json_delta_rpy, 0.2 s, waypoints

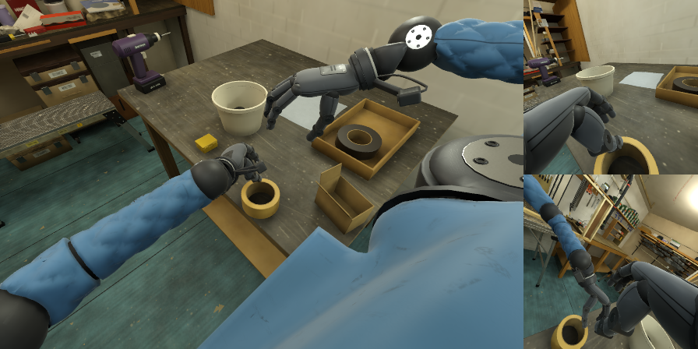R 320 -350 273, 23 27 -94, 72 60 35, 67, tips 16 5 123, 27 88 125, 6 89 125, -16 89 121. L 411 -333 95, -12 -51 -85, -85 49 -18, 35, tips 17 -21 124, 26 -73 124, 6 -73 125, -15 -74 121. Camera 96 -57 552, 48 -45 -75, -69 -73 0

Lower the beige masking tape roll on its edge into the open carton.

{"right": {"position": {"x": -6.4, "y": 2.6, "z": 2.2}, "rotation": {"roll": 0.3, "pitch": 0.3, "yaw": 1.2}, "thumb": {"thumb_x": 0.1, "thumb_y": 0.1, "thumb_z": 0.0}, "index": {"index_x": -0.2, "index_y": 0.2, "index_z": 0.0}, "middle": {"middle_x": 0.0, "middle_y": 0.5, "middle_z": 0.1}, "ring": {"ring_x": 0.2, "ring_y": 0.2, "ring_z": 0.0}}, "left": {"position": {"x": 0.4, "y": 0.4, "z": -0.1}, "rotation": {"roll": 0.0, "pitch": 0.0, "yaw": 0.1}, "thumb": {"thumb_x": 0.1, "thumb_y": 0.4, "thumb_z": 0.0}, "index": {"index_x": -0.2, "index_y": -0.4, "index_z": 0.4}, "middle": {"middle_x": 0.0, "middle_y": 0.1, "middle_z": 0.0}, "ring": {"ring_x": -0.4, "ring_y": -0.1, "ring_z": 0.0}}}
